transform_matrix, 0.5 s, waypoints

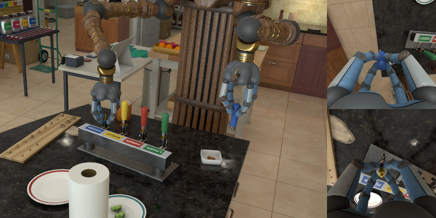R 783 -172 133, 0 0 -100, 38 92 0, 26, tips 0 -22 178, 23 0 179, 0 23 178, -22 0 179. L 864 418 360, 0 0 -100, 71 -71 0, 22, tips 0 21 178, 20 0 179, 0 -21 178, -22 0 178. Base. Camera 2074 653 860, -85 -36 -40, -42 90 8
right matrix: -0.924 0.382 -0.003 0.783 0.382 0.924 -0.003 -0.172 0.001 -0.004 -1.000 0.133; gripper: 0.026; thumb: 0.000 -0.022 0.178; index: 0.023 0.000 0.179; middle: 0.000 0.023 0.178; ring: -0.022 0.000 0.179
left matrix: 0.708 0.706 0.001 0.864 0.706 -0.708 0.000 0.418 0.000 0.000 -1.000 0.360; gripper: 0.022; thumb: 0.000 0.021 0.178; index: 0.020 0.000 0.179; middle: 0.000 -0.021 0.178; ring: -0.022 0.000 0.178
base: 0.000 0.000 0.000

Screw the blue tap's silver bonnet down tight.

right matrix: -0.981 0.194 -0.004 0.783 0.194 0.981 -0.005 -0.172 0.003 -0.006 -1.000 0.133; gripper: 0.033; thumb: 0.000 -0.027 0.178; index: 0.026 0.000 0.179; middle: 0.000 0.027 0.179; ring: -0.026 0.000 0.179
left matrix: 0.708 0.706 0.000 0.864 0.706 -0.708 0.000 0.418 0.001 0.000 -1.000 0.361; gripper: 0.007; thumb: -0.002 0.010 0.172; index: 0.004 0.000 0.170; middle: 0.000 -0.004 0.169; ring: -0.005 0.000 0.169
